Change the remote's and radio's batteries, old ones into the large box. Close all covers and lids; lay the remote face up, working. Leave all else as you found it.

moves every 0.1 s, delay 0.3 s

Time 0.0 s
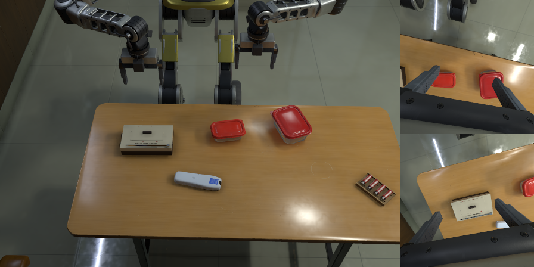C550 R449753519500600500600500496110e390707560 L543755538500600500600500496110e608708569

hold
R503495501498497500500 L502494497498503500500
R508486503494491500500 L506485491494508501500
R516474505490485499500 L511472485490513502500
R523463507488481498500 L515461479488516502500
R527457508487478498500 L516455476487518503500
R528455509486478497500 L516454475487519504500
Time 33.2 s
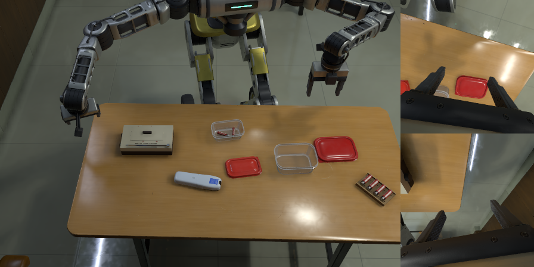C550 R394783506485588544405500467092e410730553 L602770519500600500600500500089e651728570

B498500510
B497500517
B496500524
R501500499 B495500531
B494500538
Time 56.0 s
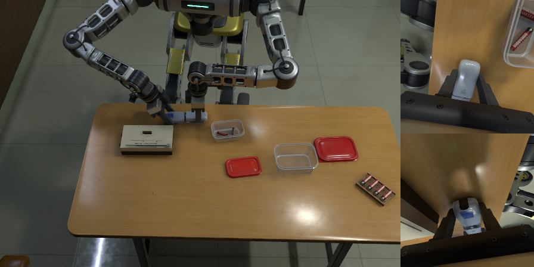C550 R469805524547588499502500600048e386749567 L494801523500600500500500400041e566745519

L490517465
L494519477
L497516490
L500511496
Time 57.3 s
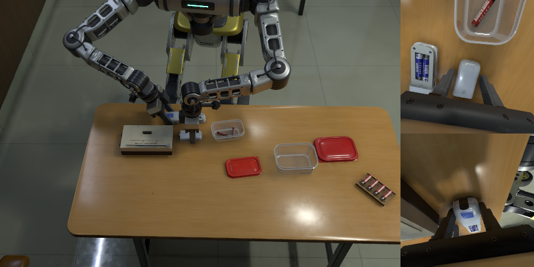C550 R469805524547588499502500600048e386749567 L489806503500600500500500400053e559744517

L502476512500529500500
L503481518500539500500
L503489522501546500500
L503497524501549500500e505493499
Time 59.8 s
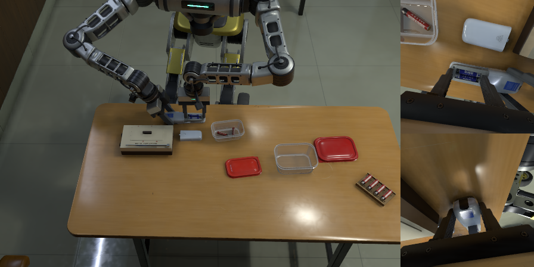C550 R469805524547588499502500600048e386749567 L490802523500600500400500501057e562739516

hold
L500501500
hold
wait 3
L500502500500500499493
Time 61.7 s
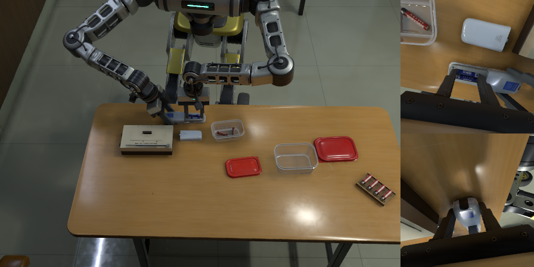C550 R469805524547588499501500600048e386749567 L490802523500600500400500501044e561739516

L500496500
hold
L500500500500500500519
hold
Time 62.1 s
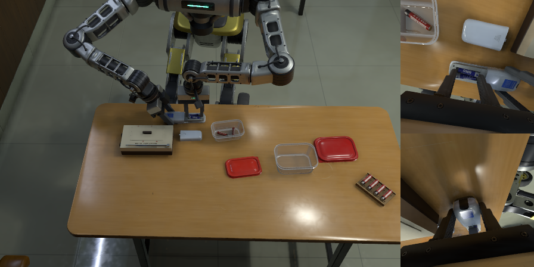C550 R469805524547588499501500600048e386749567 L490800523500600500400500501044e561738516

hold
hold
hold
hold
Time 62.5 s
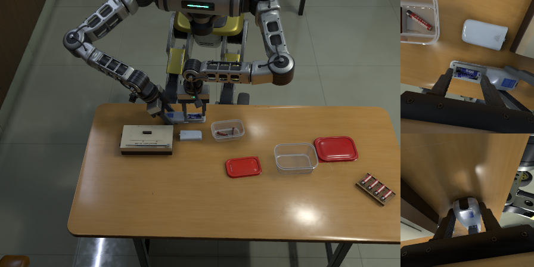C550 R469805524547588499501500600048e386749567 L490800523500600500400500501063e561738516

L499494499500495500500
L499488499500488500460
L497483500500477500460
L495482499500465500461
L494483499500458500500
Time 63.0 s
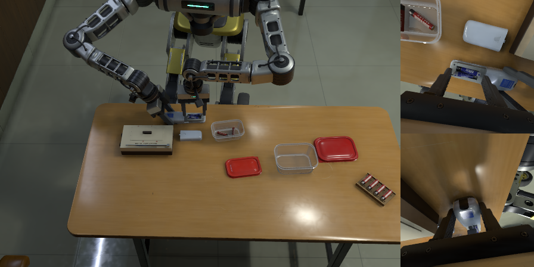C550 R469805524547588499501500600048e386749567 L490798523500600500400500496063e561737516

L494487499500456500500e494497499
L494494498500455500500e494498499
L493500498500454500500
L494508499500455500500
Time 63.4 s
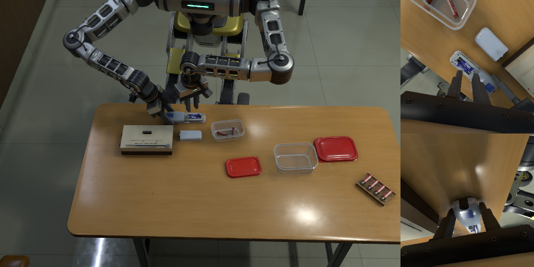C550 R469805524547588499501500600048e386749567 L488790523500600500421500438021e559736515

L495513499500457500500
L496515499500466500500
L497512500500477500500
L499507500500488500500
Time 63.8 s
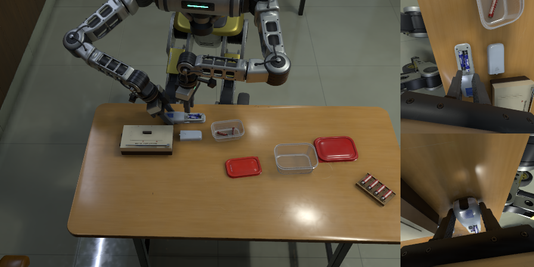C550 R469805524547588499501500600048e386750567 L485792522500600500469500405021e557737516

L500503500500496500500
hold
L500500500
L500500500
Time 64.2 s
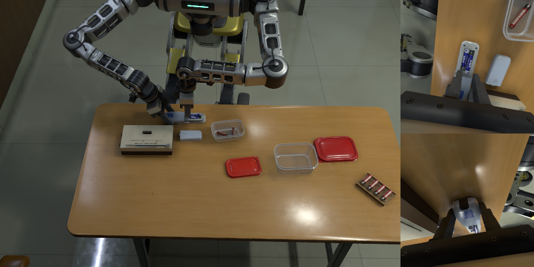C550 R469805524547588499501500600048e386750567 L484796522499600500499500400021e556741516

L500504500
L500508500
L500511500
L500512500500500499500
L500509500
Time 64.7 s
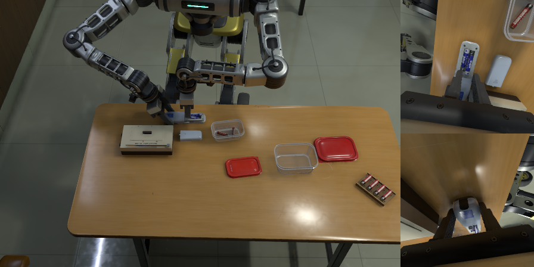C550 R469805524547588499501500600048e386750567 L484797522500600500499500400021e556742517

L499504500
L500502500
hold
hold
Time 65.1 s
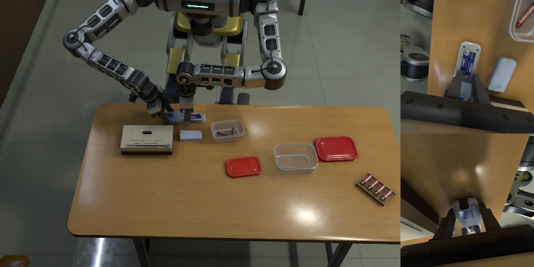C550 R469805524547588499501500600048e386750567 L484801522500600500499500400021e556744517

L500500500500500500479
hold
hold
hold
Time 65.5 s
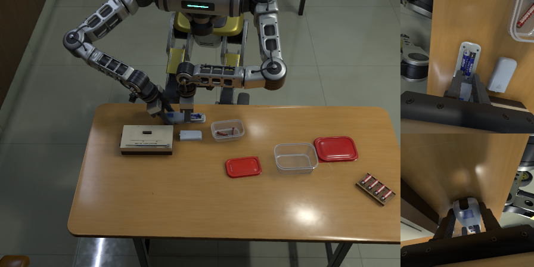C550 R469805524547588499501500600048e386750567 L484802522500600500499500400021e556744517

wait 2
L500494500
L501488499
L507481495
L516477491500500499500
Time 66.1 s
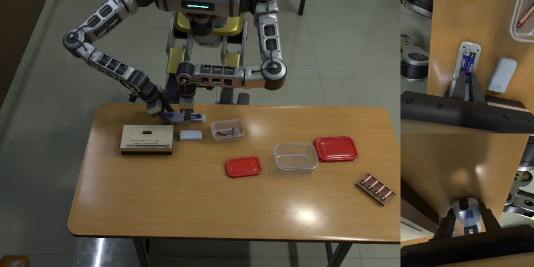C550 R469805524547588499501500600048e386749567 L484802522501600500499500400009e556744517

L529477483500500498500
L540480476500499496500
L546485473500499496500e537485505
L547488472500499496500e537485507
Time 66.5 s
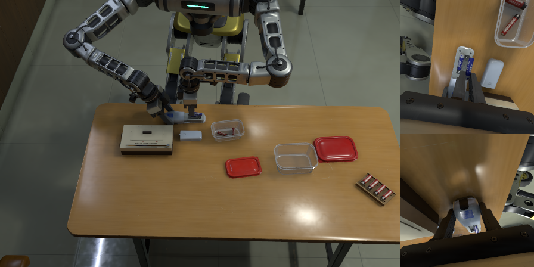C550 R469805524547588499501500600048e386749567 L489793519501600500499500400009e559740516

L548491472500499496500e534487509
L548493472500499496500
L548495472500499496500
L549497471500499496500
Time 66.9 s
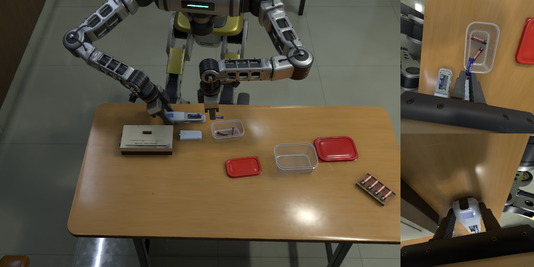C550 R469805524547588499501500600048e386749567 L509786507507600500500500400009e575734518

L549498471500499497500
L548499471500499497500
L548501471500499496500
L548502472500499496500
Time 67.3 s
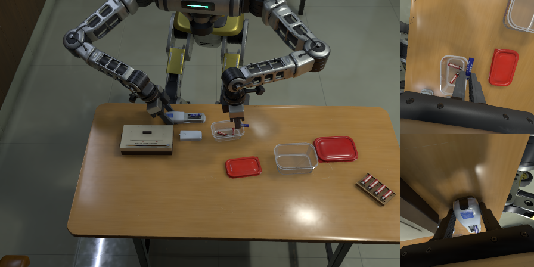C550 R469805524547588499501500600048e386749567 L534784494512599501502500400009e591730525

L548505472500499496500e512494508
L546507473499499496500
L538506478499499496500
L527506485500499497500
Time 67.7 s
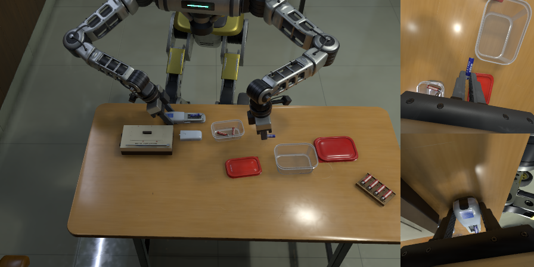C550 R469805524547588499501500600048e386749567 L552785483517599501503501400009e597729529

L513504492
L504502497500500499500
hold
hold
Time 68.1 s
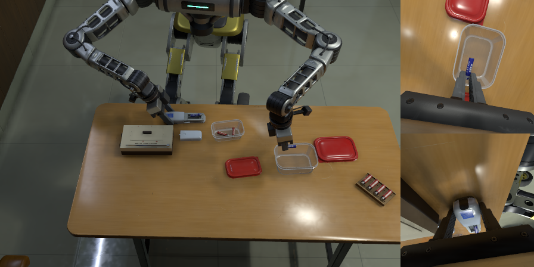C550 R469805524547588499501500600048e385750567 L567788474521598502505501400009e599729531

L498506500
L498513499
L499522499
L499527499499501500500
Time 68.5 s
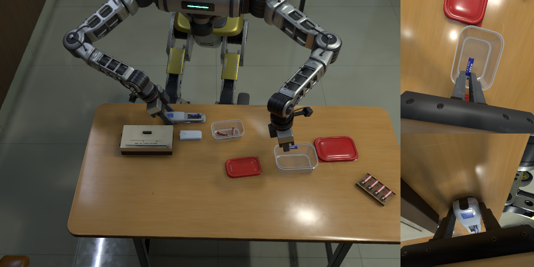C550 R469805524547588499501500600048e385750567 L567788474522598501505500400009e599729530

L499528500
L499524500
L500517500
L500509500500500500510
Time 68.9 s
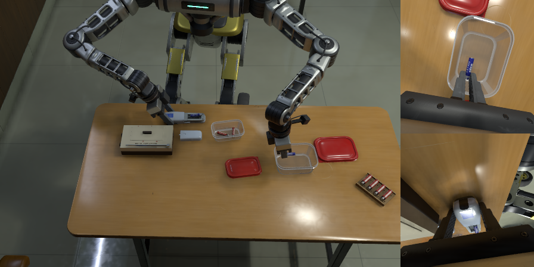C550 R469805524547588499501500600048e385750567 L567798474522598501504500400009e598732530

L500503500500500500504
hold
hold
hold
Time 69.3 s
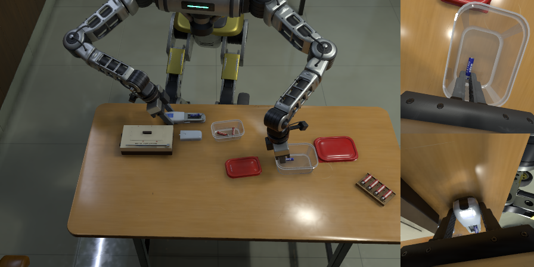C550 R469805524547588499501500600048e385750567 L567804474522598501504500400015e596735530

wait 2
L500491500
L500481500
L498470501
L494465504500500500508e504484501
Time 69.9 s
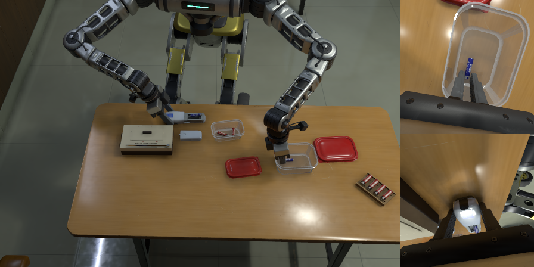C550 R469805524547588499501500600048e385750567 L567803474522598501504500400013e597735530

L482470513500500501500
L470480522500500503500
L462488528500501504500
L458492531500501504500
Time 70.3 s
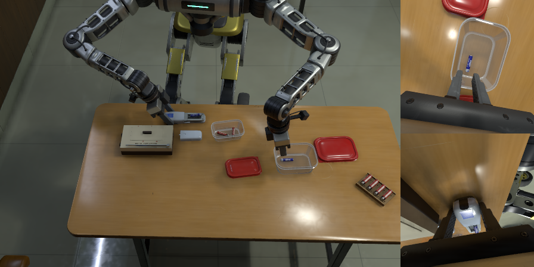C550 R469805524547588499501500600048e386749567 L563790476521598500504499400021e598729530

L455497533501501504500
L455499533501501504500
L455500532501501504500e485502490
L456501532500500503500e481502488
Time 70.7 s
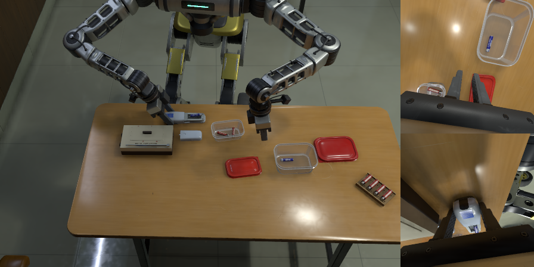C550 R469805524547588499501500600048e386749567 L547786488516599499503499400021e598730530

L456503532500500503500e479506488
L456506533501501504500e476508488
L456507532501501504500
L457510532500501504500
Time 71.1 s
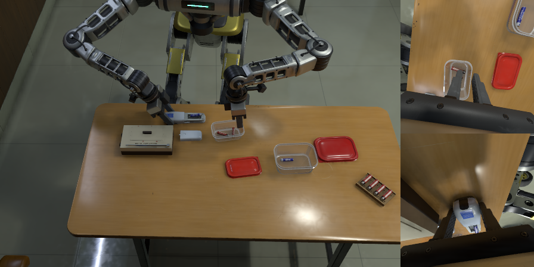C550 R469805524547588499501500600048e386749567 L528786502512599499502499400021e591731525

L457513531500501505500
L459516529500501505500
L468515523500501504500
L478512516
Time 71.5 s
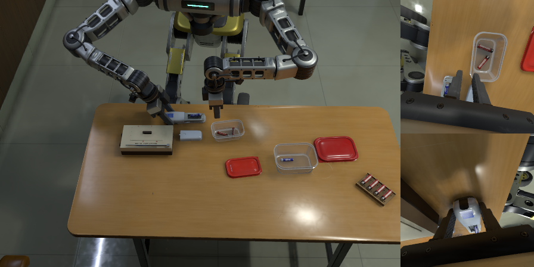C550 R469805524547588499501500600048e386749567 L508790516506600499500499400021e579735520

L489507508
L496503503500500501500
hold
hold
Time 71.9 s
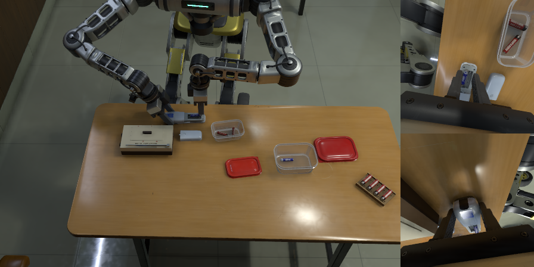C550 R469805524547588499501500600048e386749567 L496796525501600500499500400021e568741518

L501504499
L502508499501501500500
L502511499
L501512499
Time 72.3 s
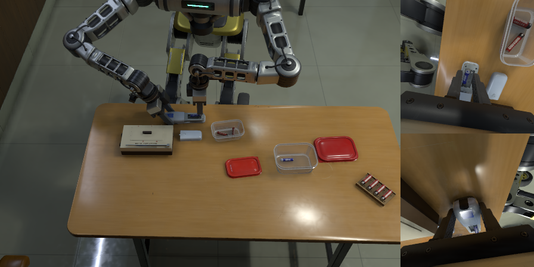C550 R469805524547588499501500600048e386749567 L495796525500600499499499400021e567742518

L500509499500500501500
L500505500
hold
hold
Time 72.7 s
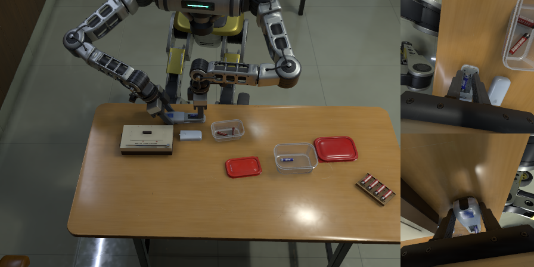C550 R469805524547588499501500600048e386749567 L496801525500600500499500400021e568744519

L500500500500500500479
hold
hold
hold
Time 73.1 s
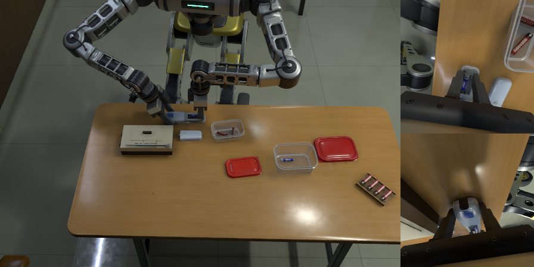C550 R469805524547588499501500600048e386749567 L496802525500600500499500400021e568745519

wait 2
L500495500
L500489499
L504483496
L511479492
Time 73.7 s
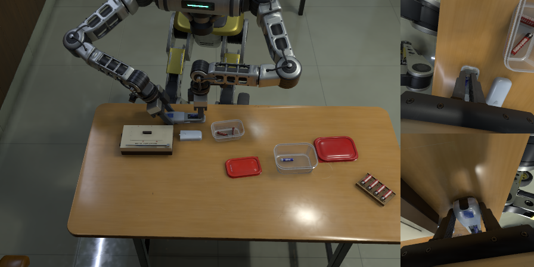C550 R469805524547588499501500600048e386749567 L496802525500600500499500400009e568745519

L523479483500500501500
L532481475500499503500
L537485472500499504500
L539488470500499503500e541486516
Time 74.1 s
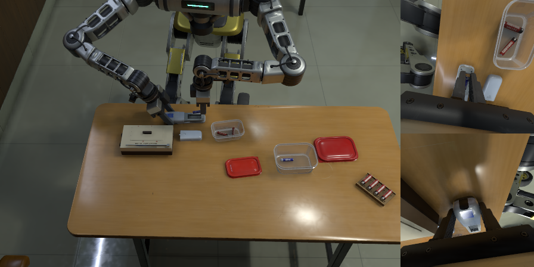C550 R469805524547588499501500600048e386749567 L501793521499600500499500400009e574740519

L540490469500499503500
L541492469500499503500
L541494470500499503500
L541496469500499503500
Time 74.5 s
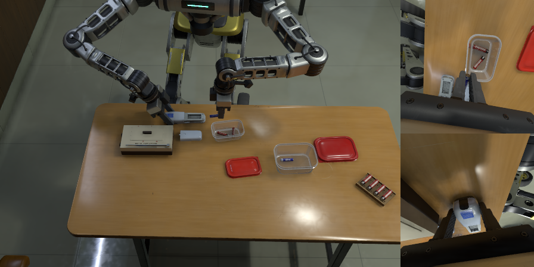C550 R469805524547588499501500600048e386749567 L516787509494600500500500400009e588735524

L541497469500500502500
L541498469500500502500
L541499469500499503500
L541501469500499503500
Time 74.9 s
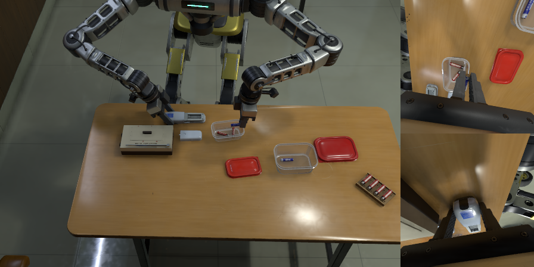C550 R469805524547588499501500600048e386749567 L537785494489599500501501400009e603732534

L540502469499499503500
L540503469499499503500e504497504
L540505469500499503500e500497500
L539506470499499503500
